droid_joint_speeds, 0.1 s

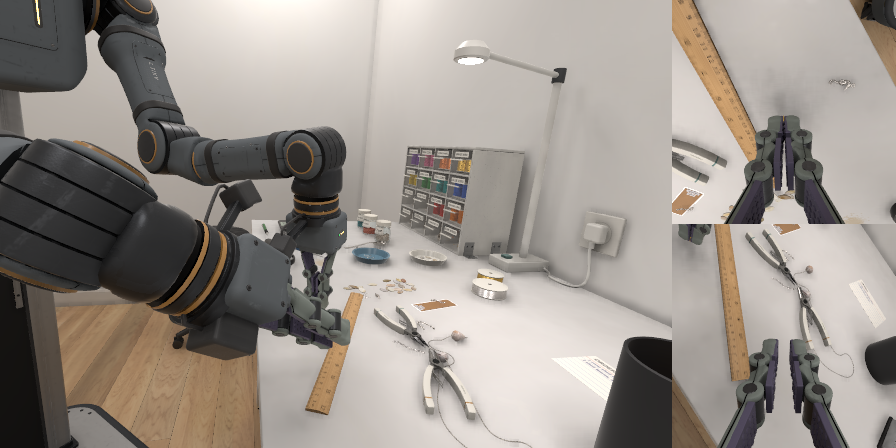R joints 46 -10 33 49 -62 60, 671 66 95, 26 78 -57, 87 8 49, 10. L joints 29 -4 69 -14 -99 -85, 559 225 38, -2 17 -99, -100 -10 1, 0. Torso joints 724. Camera 822 -195 272, -48 85 -22, 86 51 7

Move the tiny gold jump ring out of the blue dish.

[0.00, 0.00, -0.01, 0.00, 0.00, 0.00, 0.91, 0.01, 0.00, -0.14, 0.01, 0.12, 0.03, 1.00, 0.000]
